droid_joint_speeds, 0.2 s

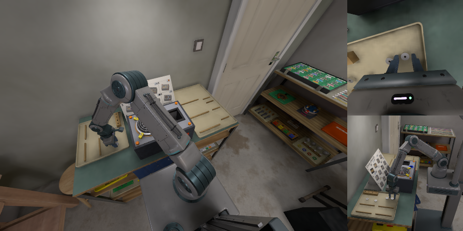R joints -18 50 27 99 -35 39 -16, 479 321 882, 0 -1 -100, -99 17 0, 35. Torso joints 592. Base. Camera -7 118 1599, 58 -27 -77, -42 -91 0

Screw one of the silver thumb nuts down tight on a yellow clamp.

[-0.02, 0.05, -0.04, 0.00, -0.03, -0.05, 0.02, 0.68, 0.000, 0.000, 0.000, 0.00]
